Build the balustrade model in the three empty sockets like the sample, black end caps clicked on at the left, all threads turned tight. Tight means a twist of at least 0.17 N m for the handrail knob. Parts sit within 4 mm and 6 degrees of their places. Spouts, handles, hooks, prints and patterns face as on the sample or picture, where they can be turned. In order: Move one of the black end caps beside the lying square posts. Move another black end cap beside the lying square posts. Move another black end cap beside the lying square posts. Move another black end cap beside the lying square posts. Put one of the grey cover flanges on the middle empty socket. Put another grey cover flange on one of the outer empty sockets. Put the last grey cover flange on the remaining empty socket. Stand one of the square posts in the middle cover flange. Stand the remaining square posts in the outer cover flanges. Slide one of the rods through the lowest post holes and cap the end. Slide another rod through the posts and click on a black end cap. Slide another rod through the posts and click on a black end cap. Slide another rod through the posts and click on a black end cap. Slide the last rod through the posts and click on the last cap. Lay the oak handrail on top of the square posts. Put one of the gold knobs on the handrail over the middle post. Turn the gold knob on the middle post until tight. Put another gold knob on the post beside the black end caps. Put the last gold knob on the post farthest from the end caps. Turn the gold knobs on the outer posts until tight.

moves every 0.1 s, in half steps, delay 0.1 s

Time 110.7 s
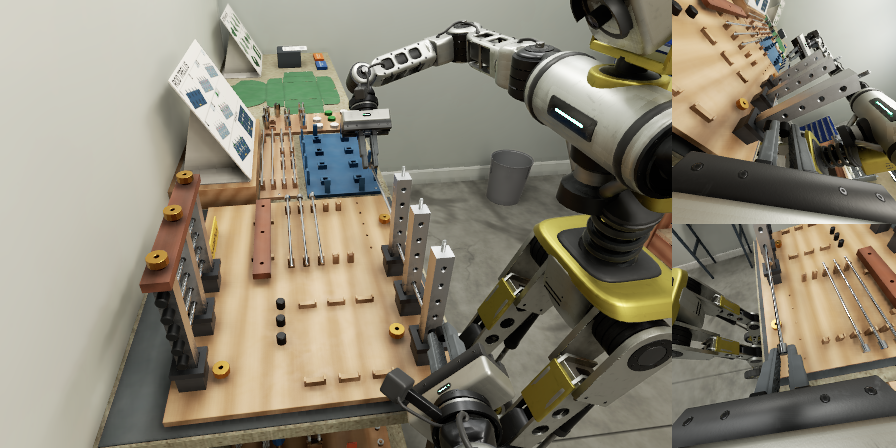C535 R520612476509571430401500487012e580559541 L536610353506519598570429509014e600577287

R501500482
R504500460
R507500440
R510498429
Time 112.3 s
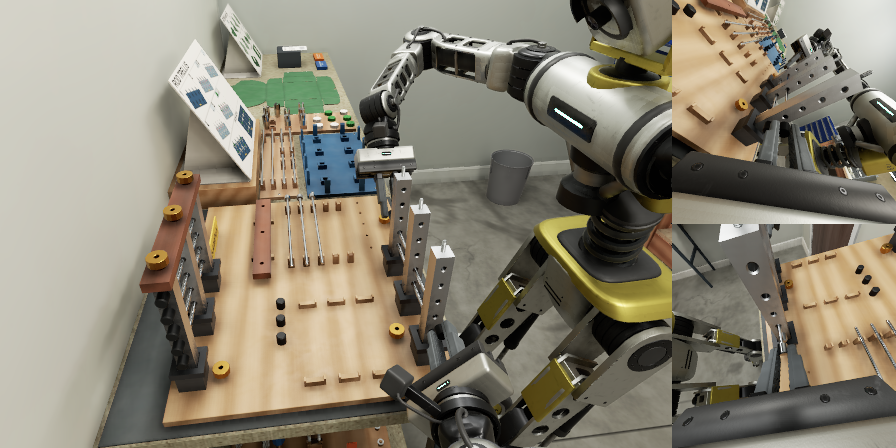C535 R527612424509571430401500487012e551559527 L536610354506519598570429509014e600578287

R502500480e484494487 L497500516
R501500484500500500510e486492489 L497500514
R502500490500500500509e493496495 L500500508
hold
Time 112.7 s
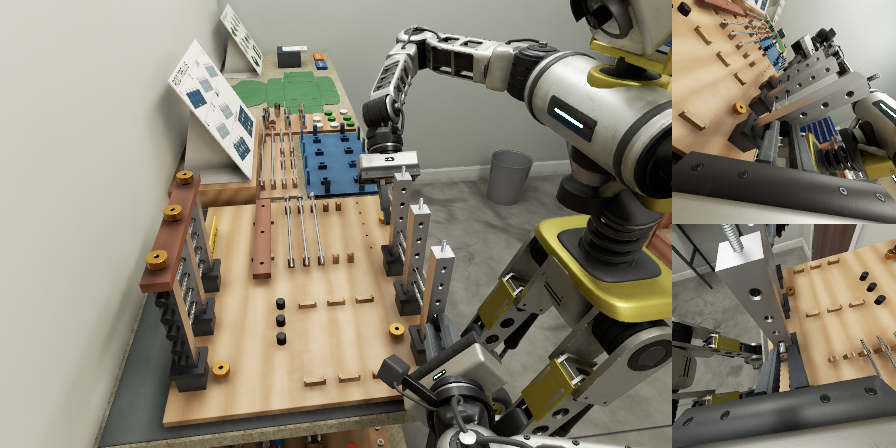C535 R527612419509571430401500487018e547558524 L535610358506519598570429509014e599579288

hold
R500500502
R498500510
R499500518
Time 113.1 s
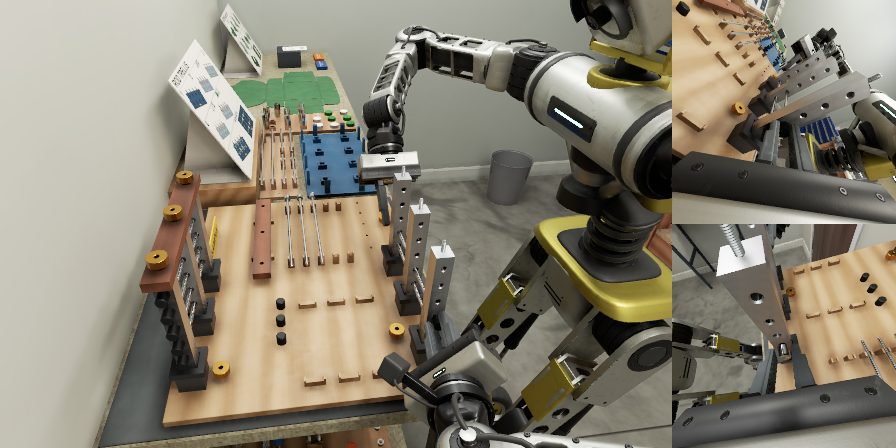C535 R527612419509571430401500487021e547558524 L536610358506519598570429509014e599579288

R498500520
R499500518
R498500512
hold
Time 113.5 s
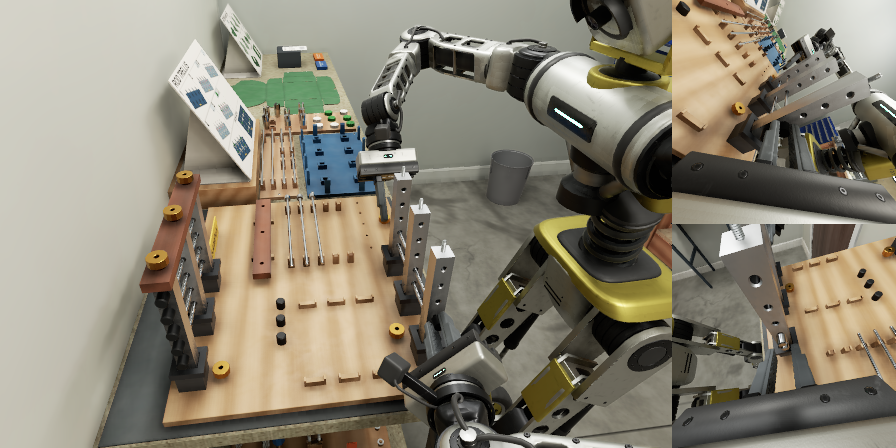C535 R527612423509571430401500487021e550558526 L536610358506519598570429509014e599579288

hold
R500500500500500500479
hold
hold
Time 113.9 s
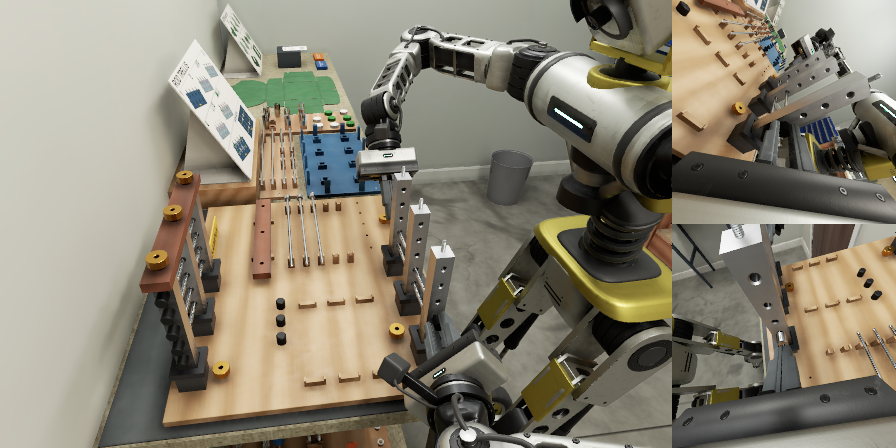C535 R527612423509571430401500487000e550558527 L536610358506519598570429509014e599579288

hold
R500500498
R502500492
R501500486 L500500502
R501500484 L498500508
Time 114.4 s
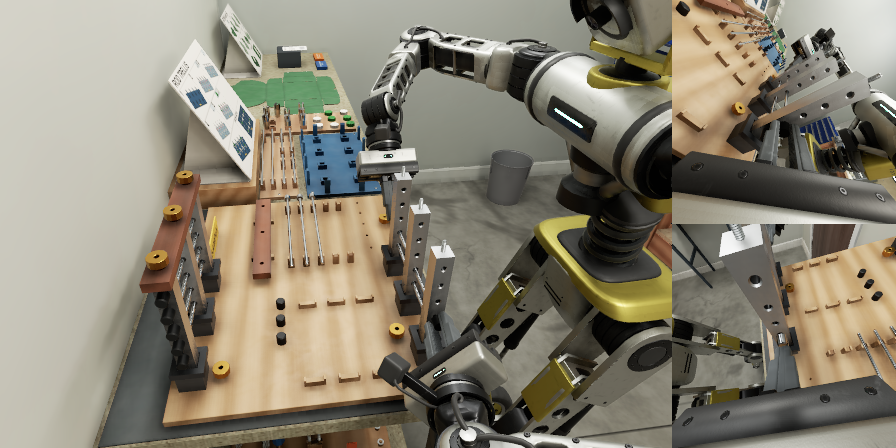C535 R527612422509571430401500487000e550558526 L536610358506519598570429509014e599579288

R501500484 L497500514
R504500480 L498500522
R505498474 L499500528e489500502
R506498469 L499500536
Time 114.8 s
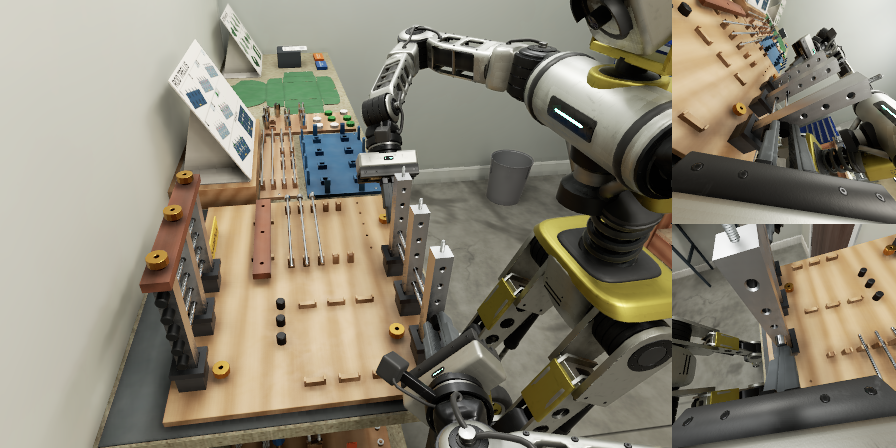C535 R527612421509572431401500488000e548558525 L535610358506520598570429510014e599579288

R507496463 L498500542
hold
R509496463
hold
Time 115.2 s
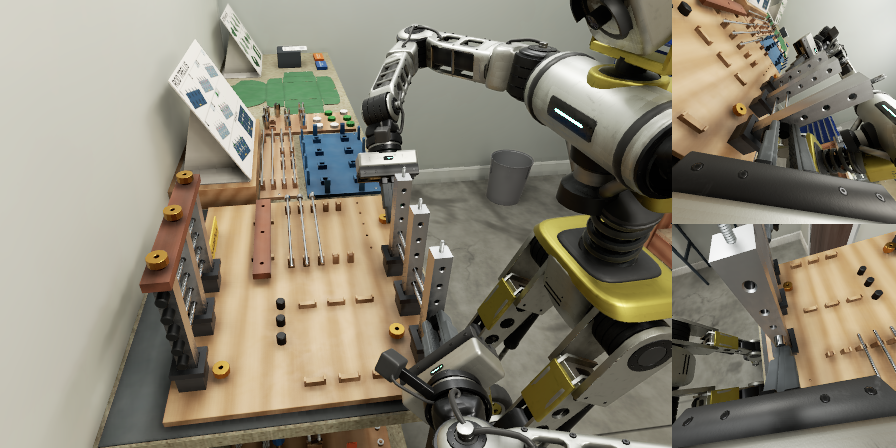C535 R526612421508573433401500488000e547557524 L535610358506520598570429510014e598578288

hold
R508498481 L502500523
R505498495 L502500509504500501510
R504500499 L501500504
hold
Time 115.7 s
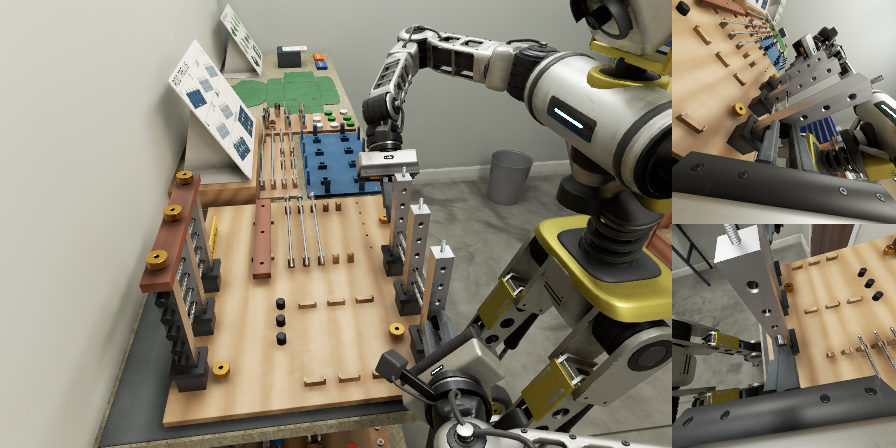C535 R527612421509572431401500487000e548558525 L535610359506519598570429509023e598578288

R500500498
hold
hold
hold
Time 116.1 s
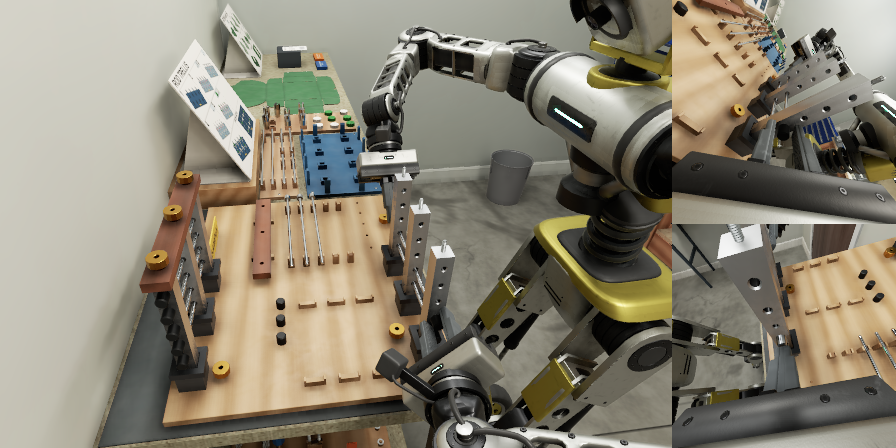C535 R527612421509571430401500487000e548559525 L535610359506519598570429509024e598578288

R498488510 L502500480
R493478525498500500518 L497500463498500502500
R479482547 L475502461487502506500
R464494562 L449506470478504510505
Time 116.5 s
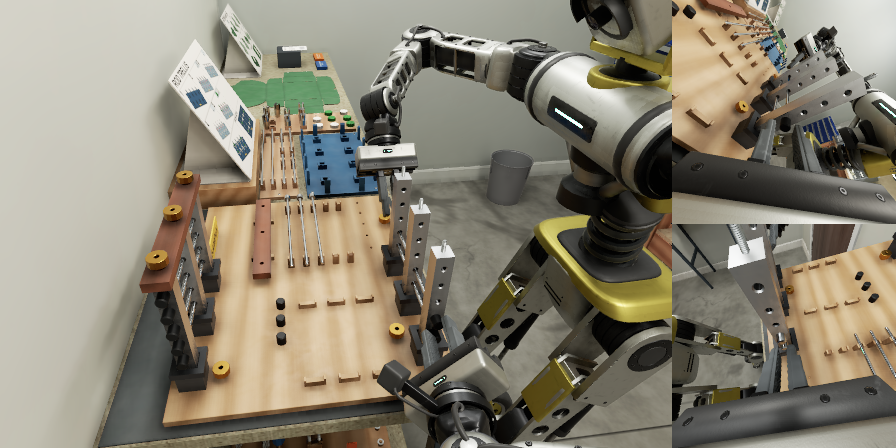C535 R526609425509570430401500487018e551558527 L535610354506520598571430510024e599577287

R448508571 L432508483471506511500
R439518574 L427510496467506512500
R437524575e509504506 L428512515465506514500
R435524575 L434516528467504514500
